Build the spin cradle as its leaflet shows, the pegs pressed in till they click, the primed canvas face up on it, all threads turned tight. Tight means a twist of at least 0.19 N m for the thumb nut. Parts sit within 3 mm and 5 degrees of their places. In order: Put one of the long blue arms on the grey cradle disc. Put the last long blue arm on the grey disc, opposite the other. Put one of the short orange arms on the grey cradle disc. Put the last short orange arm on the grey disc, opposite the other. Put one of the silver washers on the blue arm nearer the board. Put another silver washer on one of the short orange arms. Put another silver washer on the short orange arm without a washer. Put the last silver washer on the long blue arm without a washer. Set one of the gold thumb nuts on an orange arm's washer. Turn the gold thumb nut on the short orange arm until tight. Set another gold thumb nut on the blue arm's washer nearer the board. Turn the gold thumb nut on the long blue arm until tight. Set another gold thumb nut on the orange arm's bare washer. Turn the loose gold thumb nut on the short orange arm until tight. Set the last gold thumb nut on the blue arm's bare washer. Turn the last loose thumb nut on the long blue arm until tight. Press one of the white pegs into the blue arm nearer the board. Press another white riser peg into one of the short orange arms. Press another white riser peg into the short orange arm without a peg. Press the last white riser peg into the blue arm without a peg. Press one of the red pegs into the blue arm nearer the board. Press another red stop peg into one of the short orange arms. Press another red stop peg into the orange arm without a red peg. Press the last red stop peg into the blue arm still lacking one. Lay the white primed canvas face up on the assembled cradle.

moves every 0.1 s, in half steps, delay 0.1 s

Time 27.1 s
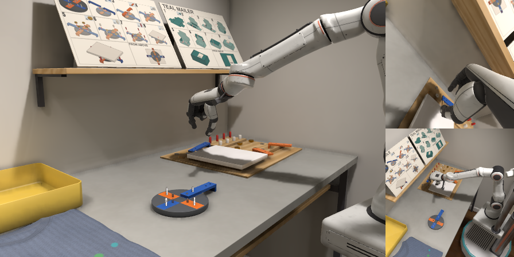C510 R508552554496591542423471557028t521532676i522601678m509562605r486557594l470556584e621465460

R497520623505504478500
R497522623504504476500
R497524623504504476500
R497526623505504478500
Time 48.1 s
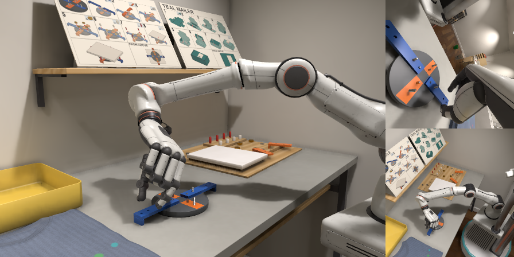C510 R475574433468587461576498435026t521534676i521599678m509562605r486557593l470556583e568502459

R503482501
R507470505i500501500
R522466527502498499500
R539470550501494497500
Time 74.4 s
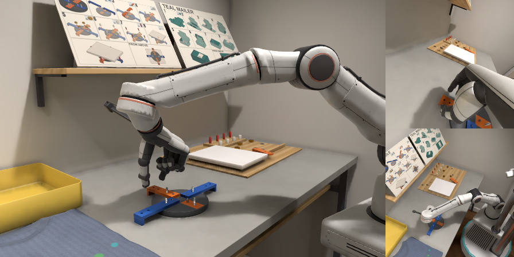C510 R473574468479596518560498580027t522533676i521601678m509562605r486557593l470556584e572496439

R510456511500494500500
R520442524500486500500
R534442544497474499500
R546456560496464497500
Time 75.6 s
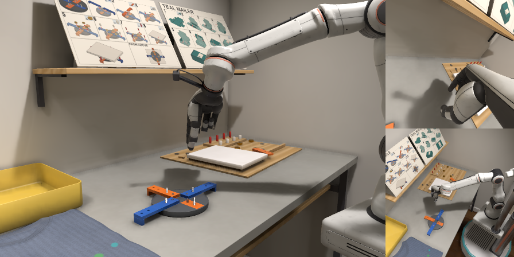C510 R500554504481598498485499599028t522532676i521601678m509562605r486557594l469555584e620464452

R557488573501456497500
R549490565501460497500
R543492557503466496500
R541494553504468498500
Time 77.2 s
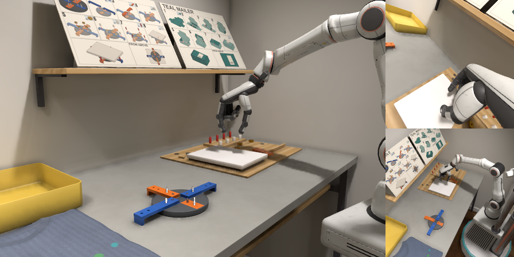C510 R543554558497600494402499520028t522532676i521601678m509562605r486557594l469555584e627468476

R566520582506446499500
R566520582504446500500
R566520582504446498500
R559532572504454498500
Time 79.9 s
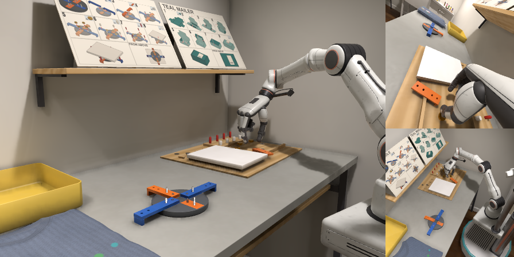C510 R566570586500600500410500456028t522532676i521601678m509562605r486557594l469555584e623489509

R520518477499500498500
R518516478
R513510485
R506502490
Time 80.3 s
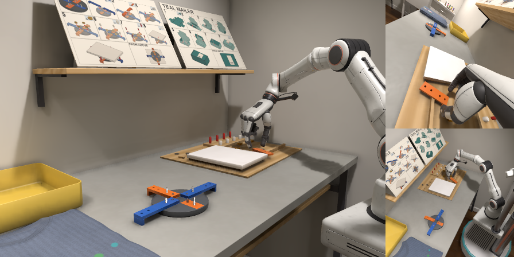C510 R570574582500600500410500456028t522532676i521601678m509562605r486557594l469555584e625485505

hold
hold
hold
R502502499
R502504499
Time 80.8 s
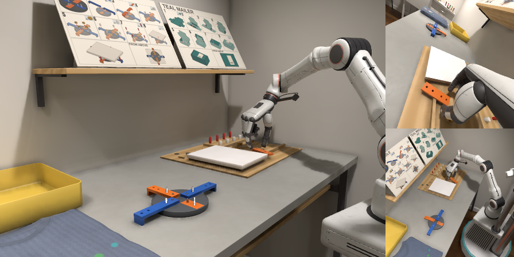C510 R570575581500600500410500456028t522532676i521601678m509562605r486557594l469555584e625485505

R500506500
R499506498
R501508497
R502508499
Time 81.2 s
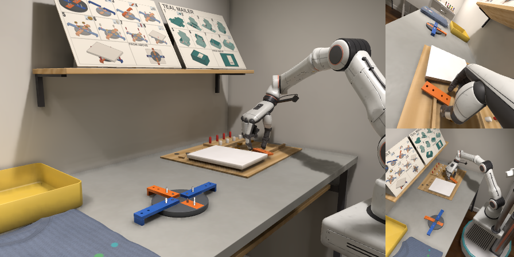C510 R570577581500600500410500456028t522532676i521601678m509562605r486557594l469555584e625485505

R502506499
R501506497
R501504497
hold
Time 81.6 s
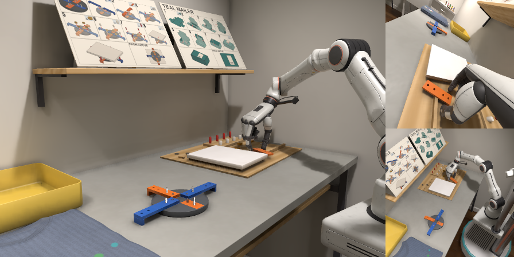C510 R570578581500600500410500456028t522532676i521601678m509562605r486557594l469555584e625486506

hold
R502500499
Rt500502500i500498500
Rt500504500i500496500
R499500498
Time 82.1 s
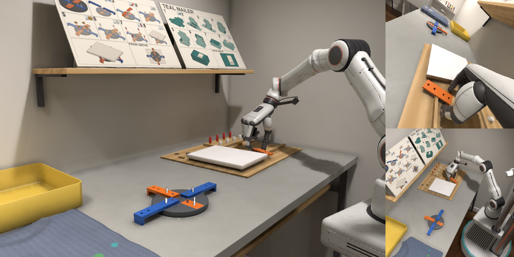C510 R570579582500600500410500456027t522533676i522600678m509562605r486557594l469555584e625486506

Rt500503500i500496500
Rt500503500i500496500
Ri500496500
Rt499503500i499496500
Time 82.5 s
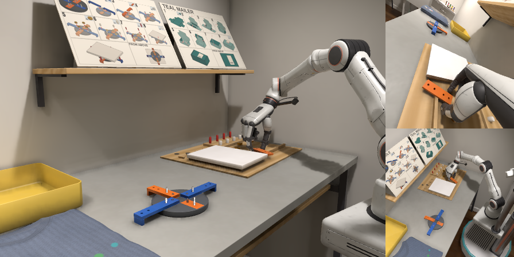C510 R570579582500600500410500456020t522538676i522596678m509562605r486557594l469555584e625486506

Rt499503500i499496500
Ri500496500
Rt500503500i500495500
Rt500503500i500495500
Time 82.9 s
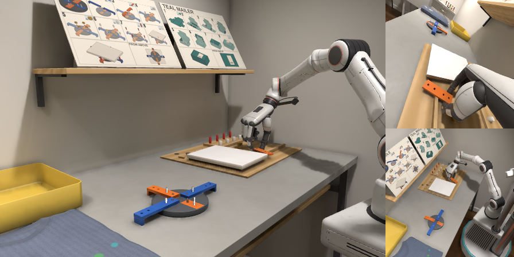C510 R570579582500600500410500456014t521541676i522591678m509562605r486557594l469555584e625486506

Rt500499500i500499500
Rt501514496i502485495m500500498r500500498l501500498
Rt503531490i505470489m500499495r500500496l501501496
Rt505542483i508460482r500500496
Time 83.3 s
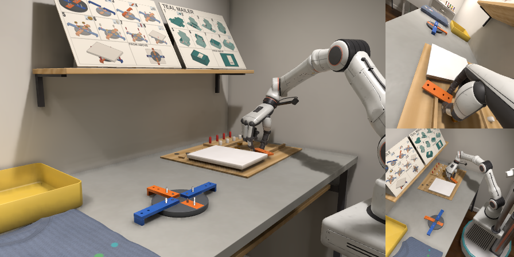C510 R570579582500600500410500456012t521542676i522588678m509562604r486557592l470556583e625486506

Rm500500495r500500496l501501496
Rt505542483i508460482m500500495r500500496l501501497
Rr500501496l501501497
Rm500500496r500501496l500501497
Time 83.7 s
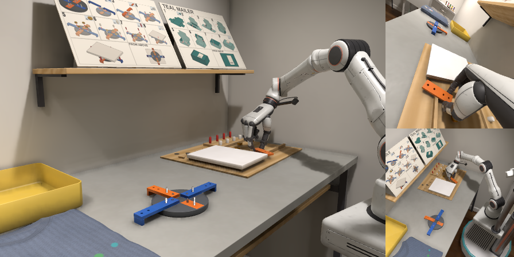C510 R570579582500600500410500456010t521543676i522587678m509562597r486557587l470557578e625486506

R502494499m500500496r500501496l500500497
R501482497m500500496r499501496l500501497
R500468496500502500500m500501496r499501496l500501497
R494446483500508500500
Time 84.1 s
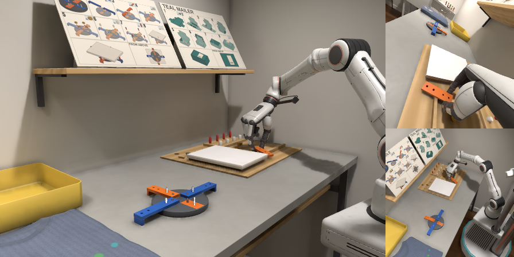C510 R570576581500600500410500456010t521543676i522587678m510562592r486559582l470558574e625486505

R487434464500518500500m500502498r500502498l500501498
R477440438500532500500
R470458419500542500500
R467470407500546500500
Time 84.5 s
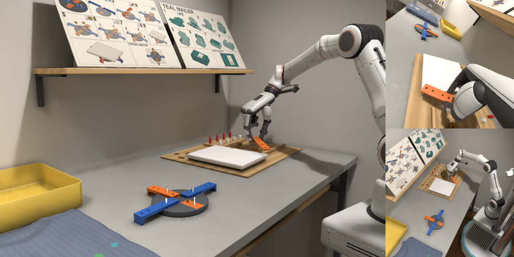C510 R566565572500600499404500474011t521543676i522587678m510564590r486560580l469560572e627476494

R465472404500550500500
R463474400500552500500
R463474400500552500500
R467478407500548500500
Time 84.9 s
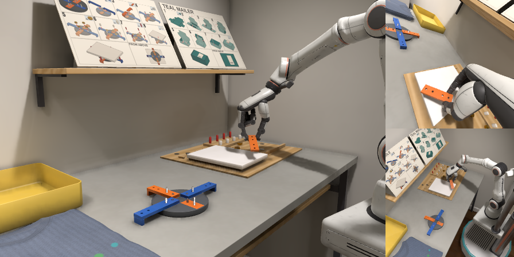C510 R556559548501600499402501517011t521543676i522587678m510564590r486560579l469560572e635463461

R471480421500542500500
R474484428500538500500
R475486434500534500500
R479488441500530500500
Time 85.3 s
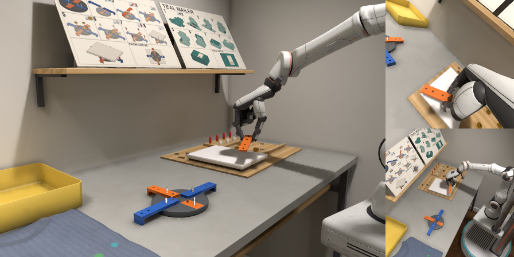C510 R551556533501600499410501543011t521543676i522587678m510564590r486560579l469560572e641461447

R479490446500528500500
R479492448500528500500
R481492447500528500500
R480492445500528500500
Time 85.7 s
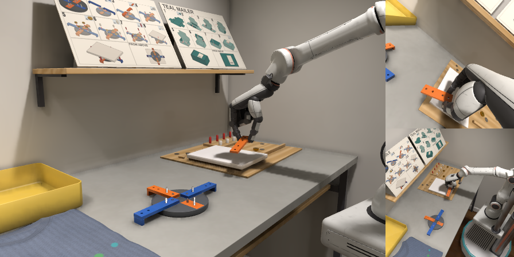C510 R545554520501600500423501564011t521543676i522587678m510564590r486560579l469560572e651462440

R480496445498530501500
R479496448498530501500
R477496442499532498500
R474498432499536498500
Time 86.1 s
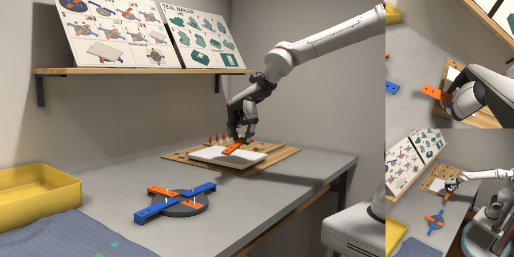C510 R541553509500600499437501578011t521543676i522587678m510564590r486560579l469560572e654462440

R471500425500540500500
R467500416500546500500
R463504405499552498500
R461510399497554499500
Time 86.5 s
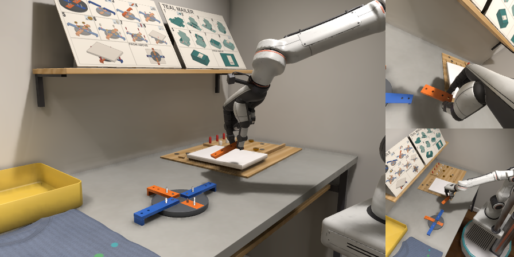C510 R533553489499600500471499596011t521543676i522587678m510564590r486560579l469560572e647461446

R460514397496554497500
R460516397496556497500
R460518397496554497500
R462520396495554498500
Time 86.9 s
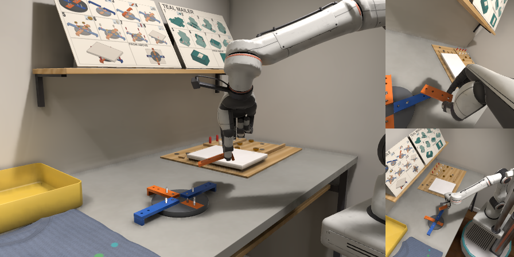C510 R524556469499600501508499600011t521543676i522587678m510564590r486560579l469560572e630462446

R462522396495556498500
R462522398495554498500
R463522400495552498500
R468532415495546498500
